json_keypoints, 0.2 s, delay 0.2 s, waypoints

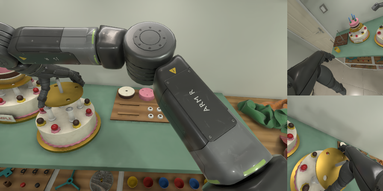R 611 -57 170, 0 -1 -100, 57 -82 0, 96, tips 15 -26 115, 21 121 114, 4 121 116, -12 117 116, -28 110 98. L 462 374 355, 0 0 -100, -100 0 0, 96, tips 15 12 123, 21 -106 124, 4 -106 125, -13 -107 122, -28 -104 102. Base. Head -35 30. Camera 141 -48 476, 63 -50 -59, -57 -82 8
{"right": {"points": [611.1, -56.2, 290.3, 578.0, -9.2, 170.1, 643.7, -104.8, 170.6], "thumb": [15.4, -26.1, 115.0], "index": [21.1, 121.1, 114.2], "middle": [4.2, 120.8, 116.4], "ring": [-12.3, 117.0, 115.8], "little": [-27.7, 110.5, 97.9]}, "left": {"points": [462.3, 374.6, 475.1, 404.0, 374.3, 355.2, 520.0, 374.3, 354.9], "thumb": [15.0, 12.0, 123.1], "index": [21.1, -105.7, 124.2], "middle": [4.0, -106.2, 125.3], "ring": [-12.5, -106.9, 121.5], "little": [-28.1, -104.4, 102.2]}, "base": [0.0, 0.0, 0.000], "head": [-0.608, 0.519]}

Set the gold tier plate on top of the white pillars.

{"right": {"points": [612.7, -52.5, 271.1, 579.8, -4.7, 151.2, 645.8, -100.1, 151.1], "thumb": [13.1, -24.1, 115.7], "index": [21.3, 115.9, 116.6], "middle": [4.3, 115.8, 118.0], "ring": [-11.4, 112.3, 117.7], "little": [-28.2, 112.8, 95.9]}, "left": {"points": [462.1, 373.8, 475.3, 404.0, 373.7, 355.3, 520.0, 373.7, 355.2]}, "base": [0.4, 0.4, 0.001]}
